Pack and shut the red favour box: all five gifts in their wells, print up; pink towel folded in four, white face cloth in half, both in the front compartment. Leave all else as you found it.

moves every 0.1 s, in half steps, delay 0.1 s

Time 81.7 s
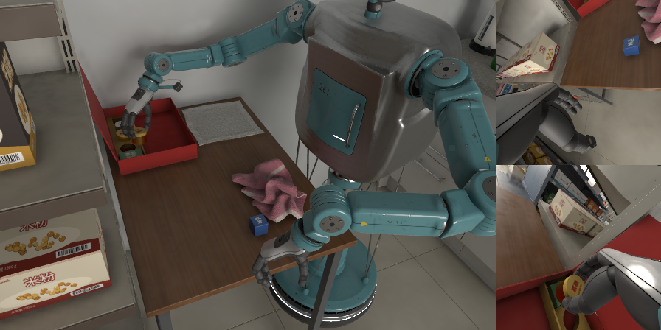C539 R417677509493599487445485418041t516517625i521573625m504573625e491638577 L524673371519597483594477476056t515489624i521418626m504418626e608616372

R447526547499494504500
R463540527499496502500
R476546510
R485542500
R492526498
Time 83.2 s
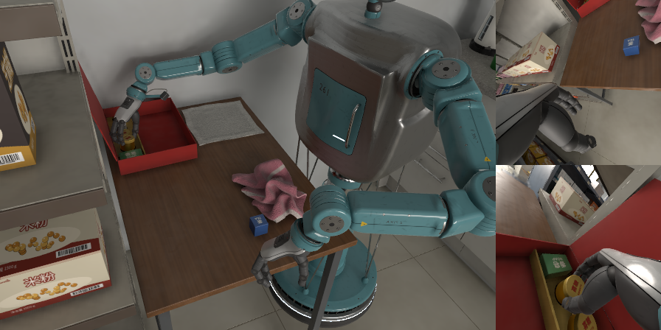C539 R405691517491599486450483415041t516517625i521573625m504573625e486639566 L524673371519597483594477476056t515489624i521418626m504418626e608616372

R501506502
R499508502
R500510500
R499510498
R499508498
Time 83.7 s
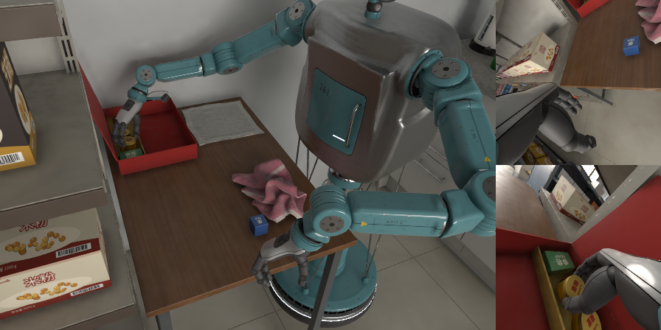C539 R406694517491599486450483415041t516517625i521573625m504573625e487639566 L524673371519597483594477476056t515489624i521418626m504418626e608616372

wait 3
Rt501507499i500496499m500498499
R501498498t500501500i500499500m500499500
R499496498t500499500i500501500m500501500
R499494498t500498500i500502500m500502500
R499486498t500498500i500502500m500503500
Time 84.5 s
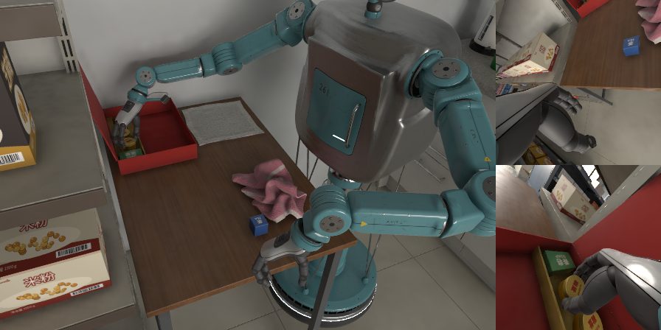C539 R405694516491599486450483415043t516515625i522574625m504573625e487639565 L524673371519597483594477476056t515489624i521418626m504418626e608616372

R499476498t500498500i500503500m500504500
R501462498t500494500i500508500m500509500
R506452495502498501500t500496500
R520452483501494502500m500505500
R538462471501490502500t499500500
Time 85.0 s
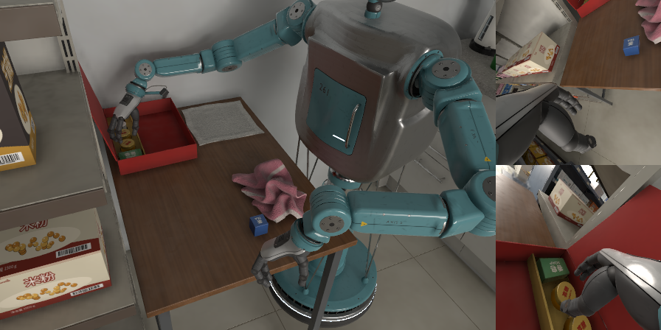C539 R406686516491599486450483415056t516511625i522581625m504582625e486638568 L524673371519597483594477476056t515489624i521418626m504418626e608616372

R561478455503486505500
R577490443504482507500
R586498435504478507500
R586500433504478507500
R586500433504478507500
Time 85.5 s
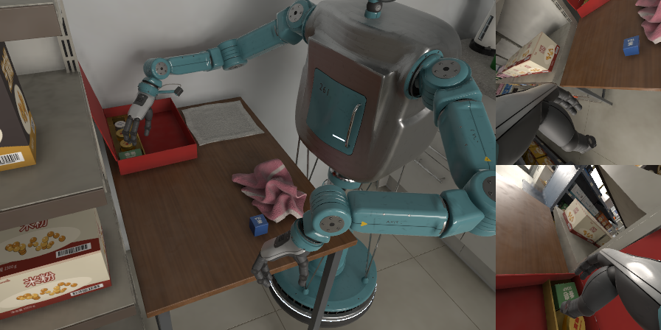C539 R422681503487598488463484408058t515510625i522583625m504583625e491640575 L524673371519597483594477476056t515489624i521418626m504418626e608616372

R588498434504478507500
R588498434504478507500
R586500433504478507500
R586500433506478508500
R588498434506478508500
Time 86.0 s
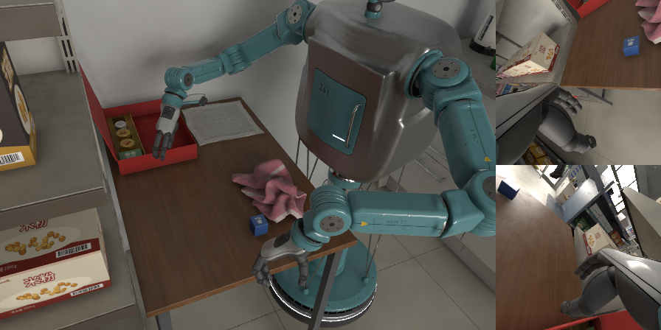C539 R445680486482598489483486402058t515510625i522583625m504583625e494644575 L524673371519597483594477476056t515489624i521418626m504418626e608616372

R588498434504478507500
R586498433504478507500
R586498435504478507500
R586498435504478507500
R586500433506478508500
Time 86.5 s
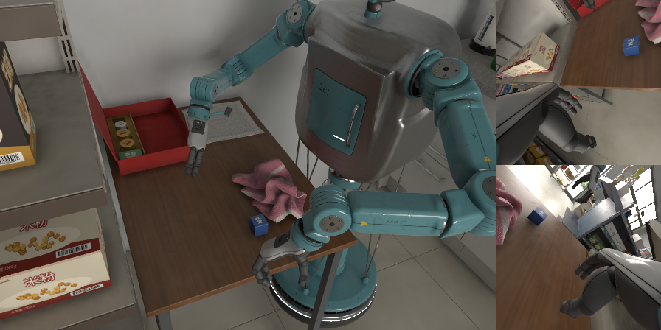C539 R468680469476597489504490401058t515510625i522583625m504583625e496650565 L524673371519597483594477476056t515489624i521418626m504418626e608616372

R588498434506478508500
R588498434504478507500
R586498435504480507500
R586502435504480507500
R586504435504480507500
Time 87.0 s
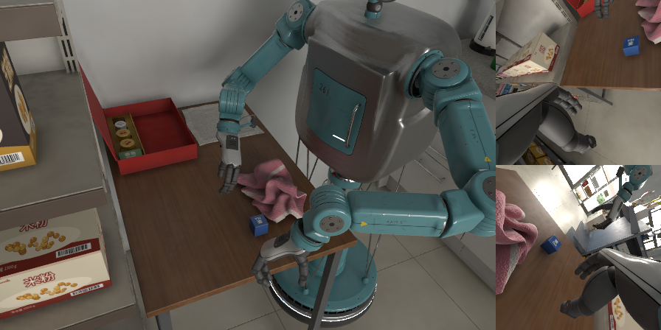C539 R491680452471595489524496403058t515510625i522583625m504583625e498655548 L524673371519597482594477476056t515489624i521418626m504418626e608616372

R582514439505482506500
R577524443503486505500
R563534454
R548536464
R526524481
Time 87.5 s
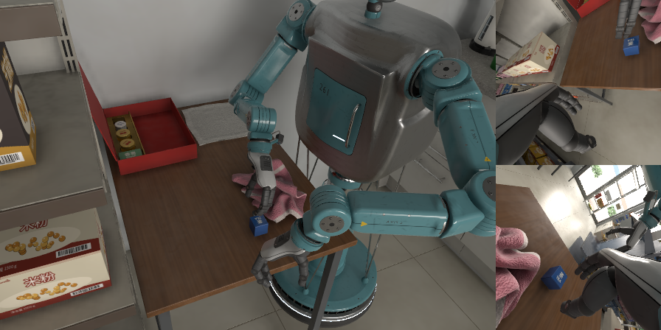C539 R511684436468594488537501407058t515510625i522583625m504583625e505658531 L524673371519597483594477476056t515489624i521418626m504418626e608616372

hold
hold
hold
R500500500
R501502498t500502500i500498500m500498500
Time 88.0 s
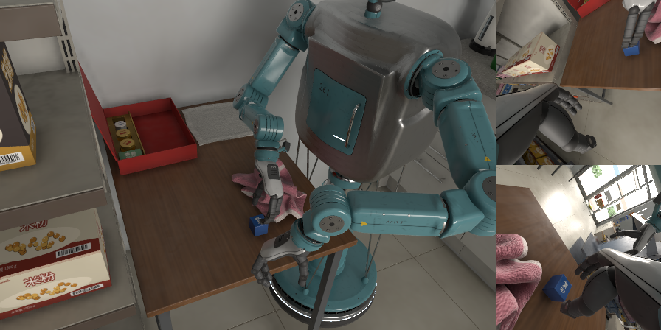C539 R515687434468594488537500407058t515510625i522583625m504583625e507660529 L524673371519597483594477476056t515489624i521418626m504418626e608616372

R501514496t500504500m500499500
R502526494t500502500m500498500
R502534494500502500500t500503500i499498500
R501536496t500500499i499500500
R501534498
